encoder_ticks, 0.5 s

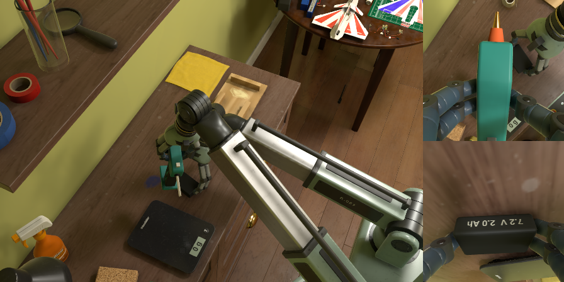R joints 3 98 205 31 -92 -165, 696 -73 21, 11 51 -85, -97 25 2, 76, tips 0 -45 145, 12 48 146, -12 48 146. L joints -16 121 275 -2 -105 51, 689 -3 265, 28 -4 -96, -78 -60 -20, 25, tips 0 21 145, 12 -21 146, -12 -21 146. Torso joints 430. Camera 292 623 1299, 25 -55 -80, -90 -44 2
2078,3165,205,2403,1004,167,76,0,-45,145,12,48,146,-12,48,146,1866,3427,275,2022,853,2633,25,0,21,145,12,-21,146,-12,-21,146,430

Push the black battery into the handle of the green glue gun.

2085,3212,184,2400,1024,216,60,0,-9,137,12,18,143,-12,10,139,1866,3427,275,2022,852,2633,10,0,-10,130,12,6,134,-12,7,133,430
